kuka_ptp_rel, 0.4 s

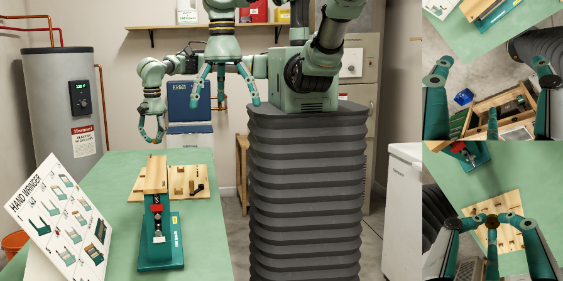R joints 96 14 -96 84 -117 104 -92, 529 -26 244, 0 0 -100, 63 -77 0, 22, tips 0 -20 146, 17 9 146, -16 9 146. L joints 5 125 6 118 -85 99 -94, 317 413 426, 0 0 -100, 0 -100 0, 142, tips 0 82 147, 71 -41 147, -71 -41 147. Torso joints 503. Base. Camera 391 1332 539, -4 -97 -22, -100 5 -3

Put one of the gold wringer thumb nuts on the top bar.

R: PTP_REL {A1 3.65, A2 -11.70, A3 -2.09, A4 -11.63, A5 5.70, A6 -0.97, A7 -31.55}
R: GRIP(7.5)
L: PTP_REL {A1 -0.03, A2 0.05, A3 0.09, A4 0.06, A5 0.04, A6 -0.02, A7 0.10}
